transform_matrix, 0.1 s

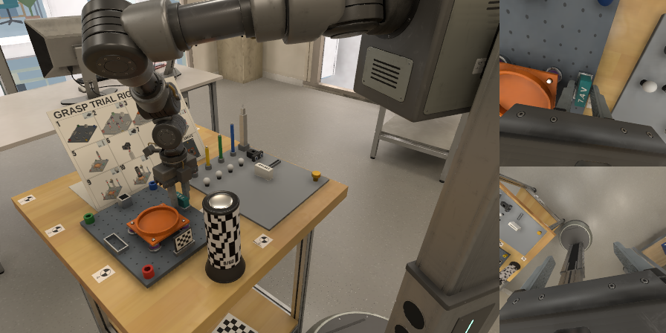R 330 -201 489, 0 0 -100, 0 -100 0, 110. L 332 540 42, 0 0 -100, 48 -88 0, 30. Base. Camera -428 604 601, 80 -28 -53, -34 -94 -1
right matrix: 1.000 0.000 0.002 0.330 0.000 -1.000 0.002 -0.201 0.002 -0.002 -1.000 0.489; gripper: 0.110
left matrix: 0.875 0.484 -0.001 0.332 0.484 -0.875 -0.003 0.540 -0.003 0.002 -1.000 0.042; gripper: 0.030
base: 0.000 0.000 0.000

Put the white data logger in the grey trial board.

right matrix: 1.000 0.000 0.004 0.330 0.000 -1.000 0.002 -0.201 0.004 -0.002 -1.000 0.489
left matrix: 0.875 0.484 -0.001 0.332 0.484 -0.875 -0.003 0.540 -0.002 0.002 -1.000 0.046
